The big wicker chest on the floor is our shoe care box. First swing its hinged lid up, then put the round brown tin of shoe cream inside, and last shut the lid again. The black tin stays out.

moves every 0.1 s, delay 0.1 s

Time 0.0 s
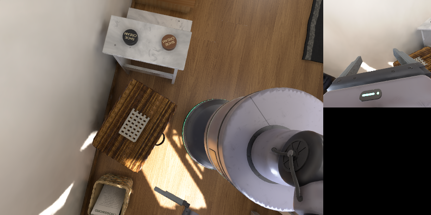C586 R486662187412525540547539579110e546565159

hold
R500502500
R500506500e500506500
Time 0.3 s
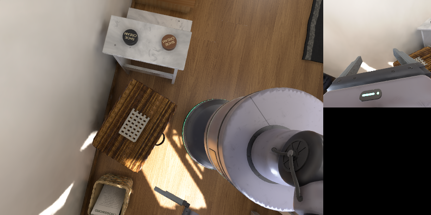C586 R486662187412525540547539579110e546565159

R500509500e500509501
R500506500
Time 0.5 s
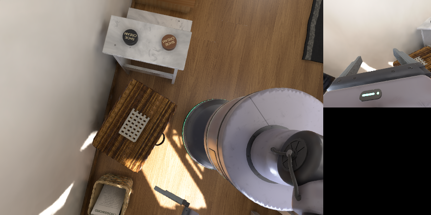C586 R486664187412525540547539579110e546566158

hold
hold
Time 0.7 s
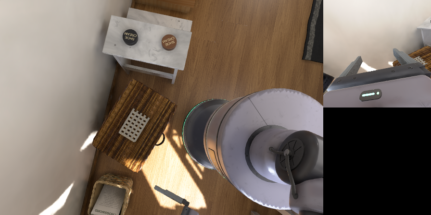C586 R486664187412525540547539579110e546568159

hold
R501503501499501500460
R503515505495505498460
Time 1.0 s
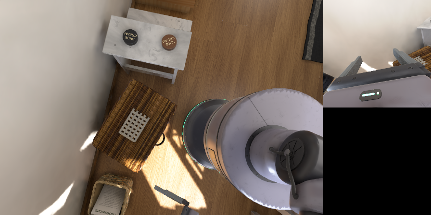C586 R486664187412525540547539579110e546568159

R506530511490510496460
R509542516486514495460
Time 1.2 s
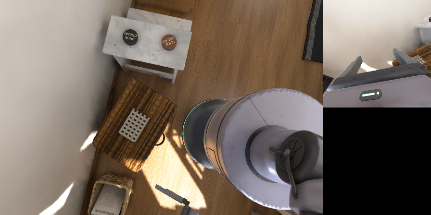C586 R487667188414527542550541576101e545569158

R511549518484517494460
R512552518483518492463
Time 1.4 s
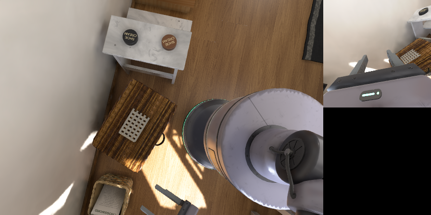C586 R489676192419534548559547566060e543573157

R513552517482518492500
R513552517481518492500
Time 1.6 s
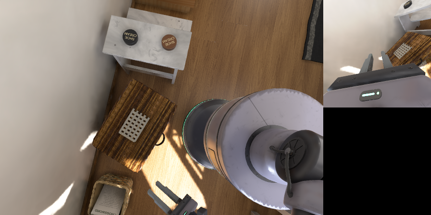C586 R492691197430547555572552547023e537581157

R513552517481518492500
R513551517482518492500
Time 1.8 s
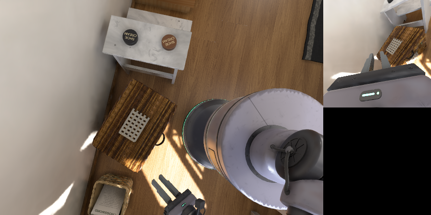C586 R495703201441558556579554529023e532585159

R513551516482518492500
R512551515481518492500
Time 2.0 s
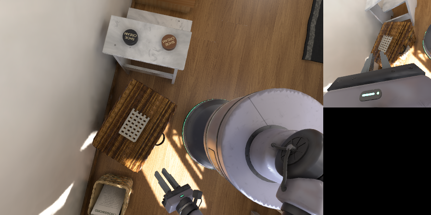C586 R497712204449565556584553515023e529588161

R512551515481518492500
R512550514482517493500
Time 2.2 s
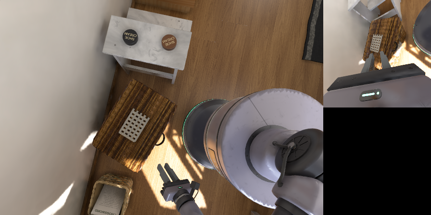C586 R500723207460575553587549496023e522593165

R512550514482516493500
R510550513483515494500
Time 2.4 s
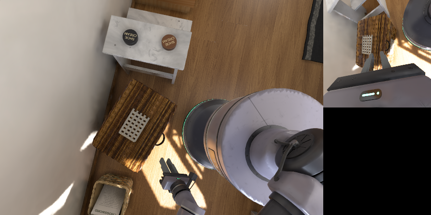C586 R503738212474585546587541474023e511602175

R507550513486513495500
R503549512490509496500
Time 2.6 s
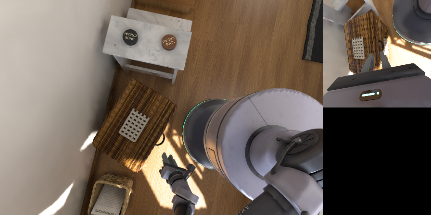C586 R505746214480589540585536462023e508606179

R500547511493505498500
R498539509496502499500
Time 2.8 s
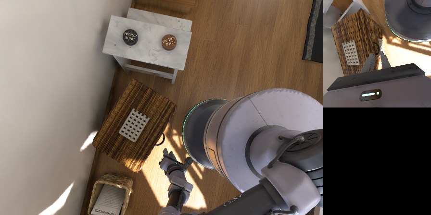C586 R506758217486593535583530453023e504615186

R496530507498500500500
R497517504
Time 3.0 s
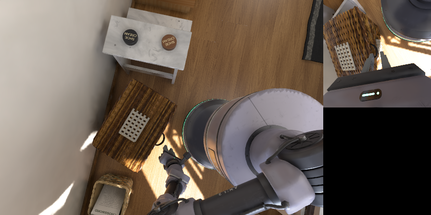C586 R506767219488594533582528450023e503624191

R498506501
R499502500
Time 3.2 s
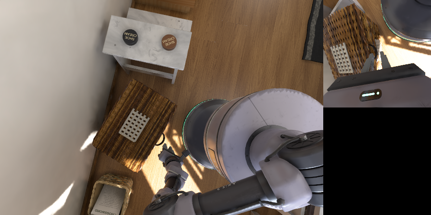C586 R506771220488594532582527450023e503628193

hold
hold
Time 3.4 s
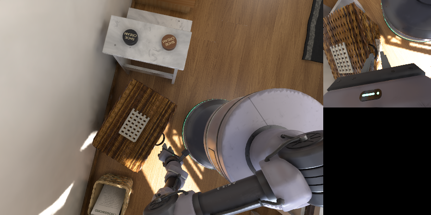C586 R505772220488594532582527450023e503628193

hold
R496511504498499501500
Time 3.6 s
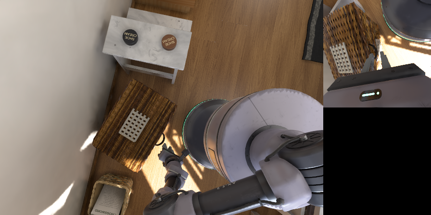C586 R505772220488594532582527450023e503628193

R492523508497499502500
R491528509497499502500
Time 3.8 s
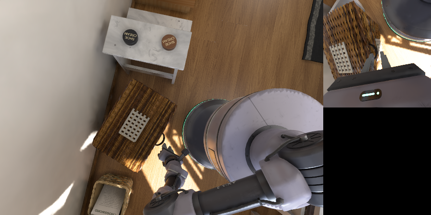C586 R505774221487594531583527451023e503630195

R491528509497499502500
R493525508497499502500
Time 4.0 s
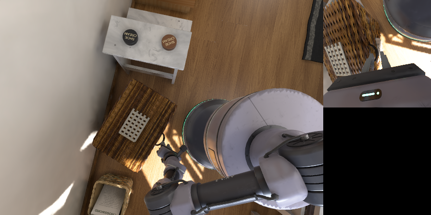C586 R502782223486595528583527451023e504639202

R495521506
R496518505
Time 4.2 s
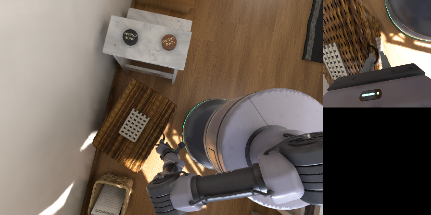C586 R501787225485595526583527450023e505643205

R497515504
R498508502
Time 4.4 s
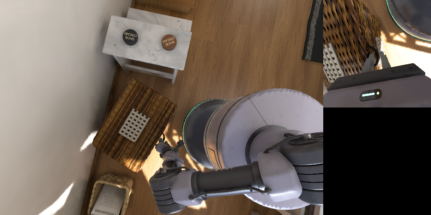C586 R500790226485595526583527450023e505645206

hold
hold
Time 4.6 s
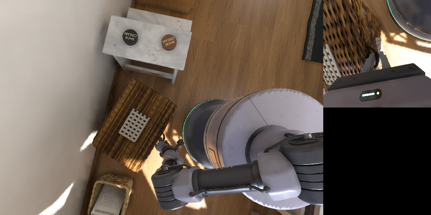C586 R500792226484595526583527451023e506647207

hold
R497501501500500500478
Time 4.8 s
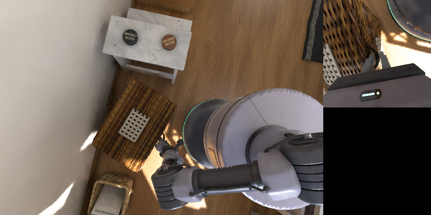C586 R500792226484595526583527451023e506647207

R495501502
hold
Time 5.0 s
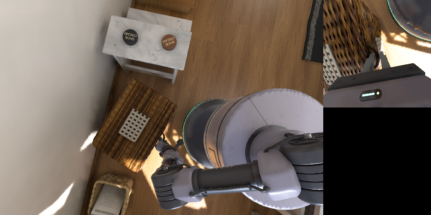C586 R500792227484595526583527451022e506647207

hold
hold
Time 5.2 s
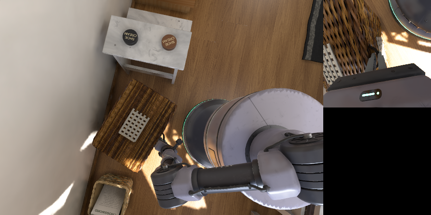C586 R499792227484595526582527450009e506647208

hold
hold
R500489500500500501500
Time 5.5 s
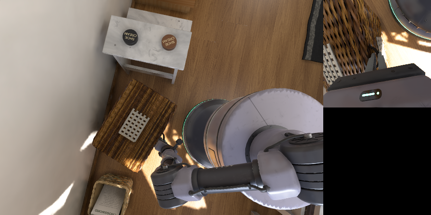C586 R499792227484595526582528450010e506647208

R500476500500499502500
R497464502501499503500
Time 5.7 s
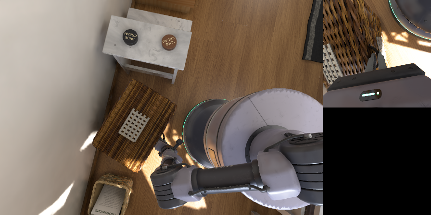C586 R499790227484595526582528450010e505645208

R495456503502499503500
R491453505502500504500
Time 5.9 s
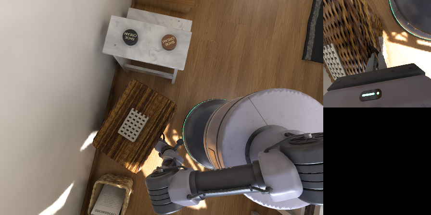C586 R499782227482595526582529451010e502638207

R488453507502500505500
R485454509502499505500
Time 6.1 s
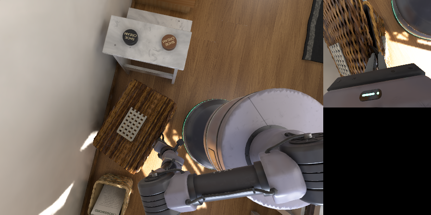C586 R497772228481595526582530451010e498629207

R482456511503499505500
R479457512503500506500
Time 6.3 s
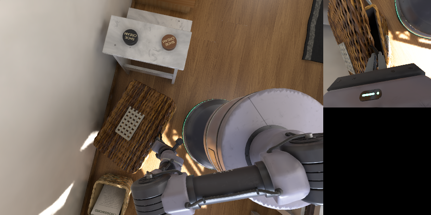C586 R493760231479594526581532452010e494614210

R476459514502500507500
R473461515502500507500
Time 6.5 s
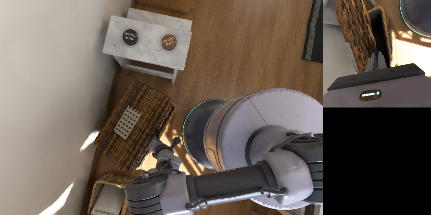C586 R490753233477593527581534452009e494610211

R471463517503499506500
R468466518503500505500
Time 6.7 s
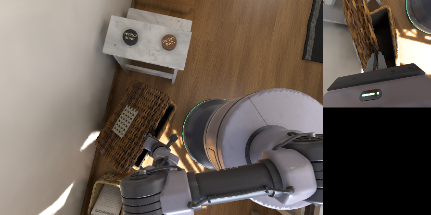C586 R484744236474592528580537452010e493602216

R466469519502500505500
R464472520501499505500
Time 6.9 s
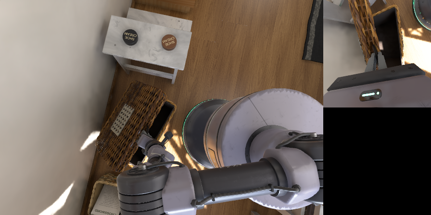C586 R478737240471591529579540453010e493595219

R462475521501499505500
R461479522502500505500
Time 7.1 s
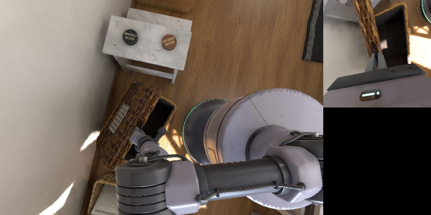C586 R470730244468590529578542454009e493589224

R460482523502500504500
R462486522501500504500
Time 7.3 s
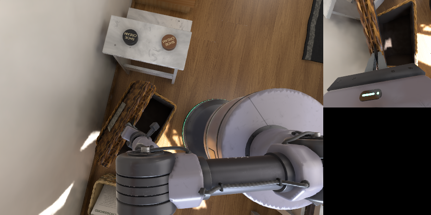C586 R462725249466589530577545454010e494585229

R465490519501499504500
R473493515
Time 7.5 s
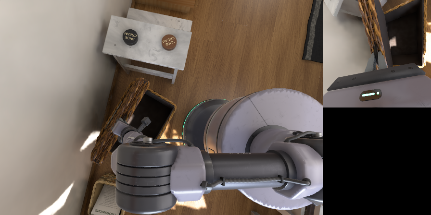C586 R454722254464588531576547455009e494584233

R481496510501500503500
R489498505
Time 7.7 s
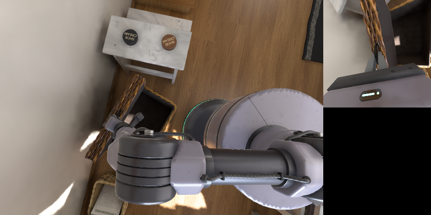C586 R448721258463587531575548455010e494584235

hold
hold
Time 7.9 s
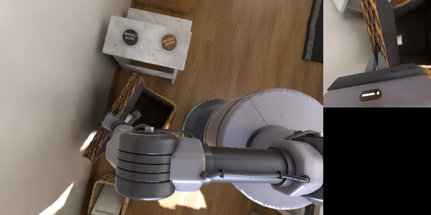C586 R445721259461587531575550455010e494585236

R499499499
hold
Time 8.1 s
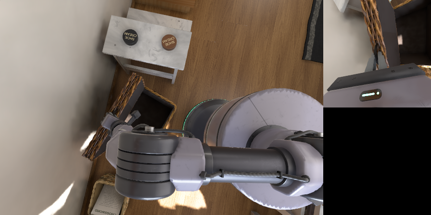C586 R445721259461587531574550455010e494585236

R500500500500500500500
hold
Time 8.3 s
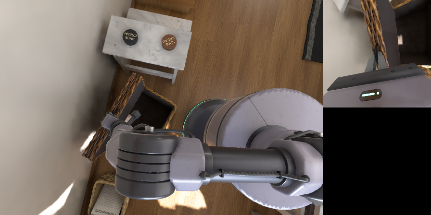C586 R445721260461587531574550455010e494585236

hold
hold
R501500499500500500511
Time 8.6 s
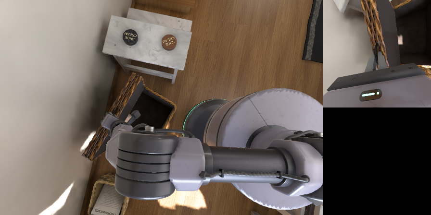C586 R445721260461586531574550456010e494585236

hold
R500500500
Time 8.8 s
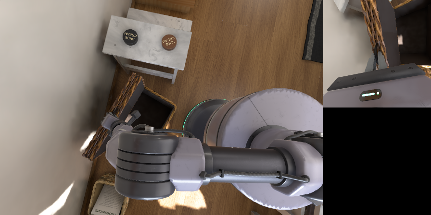C586 R445721259461586532574550456010e494585236

R500500500
hold
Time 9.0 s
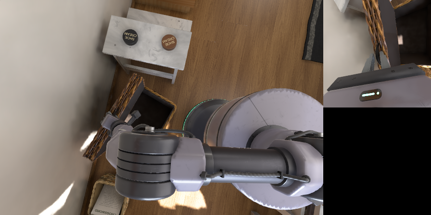C586 R445720259461586532574550456020e494585236

R504493497
R508483493
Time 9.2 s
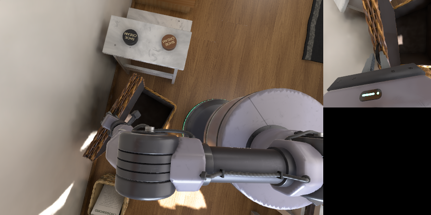C586 R446719259461586531574550456021e494583236

R510476491
R510476491
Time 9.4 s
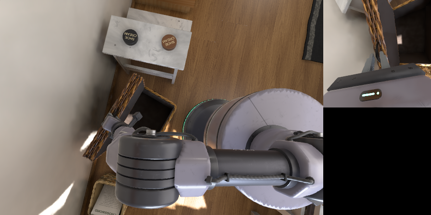C586 R448714257460586531574550456021e496578234

R507484494
hold
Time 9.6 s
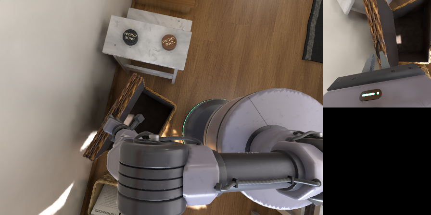C586 R449710255460586531574550456021e497574233

hold
R513497517504499495540
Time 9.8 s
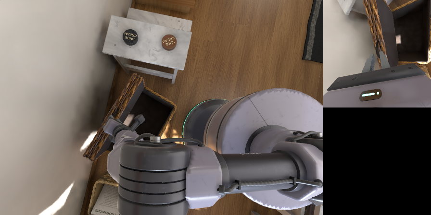C586 R450710255461586531574550456021e497573233

R525494534507498491540
R530494542509497490540
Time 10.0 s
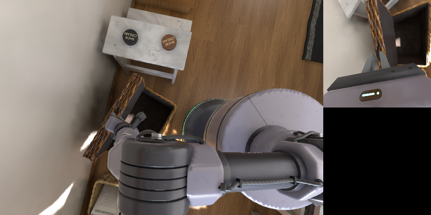C586 R453709260464587534577548458021e498573234

R532495544510497489540
R532494545510497488540
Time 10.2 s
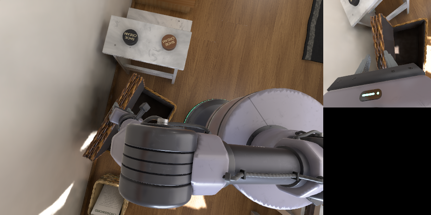C586 R460707270470587539582545464058e499571239

R533496545510497488540
R533497546511498488539
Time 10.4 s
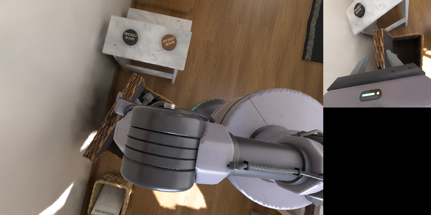C586 R467706280476586544586540469076e500569244

R533498546511498488500
R533500545510498488500
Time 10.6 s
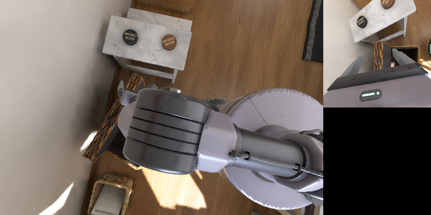C586 R474706290483585550590534474104e501569249

R533502545510497488500
R532504545511497489500
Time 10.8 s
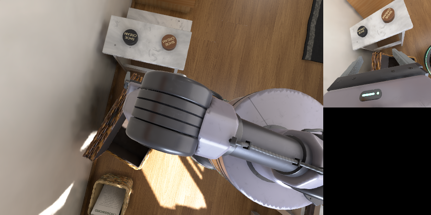C586 R481706299489582555594528478104e502571255

R532506544511498489500
R532509544511498489500
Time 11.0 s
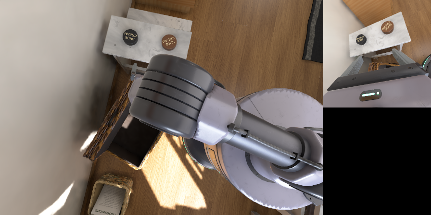C586 R488707309494579561596521483104e504573261

R531511543511497489500
R529512541510497489500
